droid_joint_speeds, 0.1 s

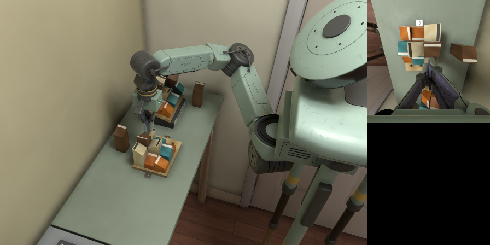R joints 66 106 -68 112 -66 103 -36, 634 -46 131, 0 0 -100, 100 -4 0, 0. Torso joints 550. Base. Camera 309 713 932, 19 -70 -69, -96 -28 2

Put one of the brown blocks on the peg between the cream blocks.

[0.02, -0.09, -0.11, 0.09, -0.12, -0.08, 0.00, 1.00, 0.000, 0.000, 0.000, 0.00]
